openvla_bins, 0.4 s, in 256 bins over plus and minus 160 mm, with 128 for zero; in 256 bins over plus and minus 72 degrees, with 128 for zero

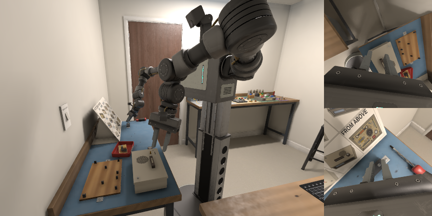R -316 114 1351, -54 74 40, 33 -25 91, 20. L -10 145 549, -21 97 14, -90 -25 36, 34. Base. Camera 518, 0 -96 -27

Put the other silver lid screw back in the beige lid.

127 135 131 128 128 128 46 128 128 128 128 128 128 79 128 128 128
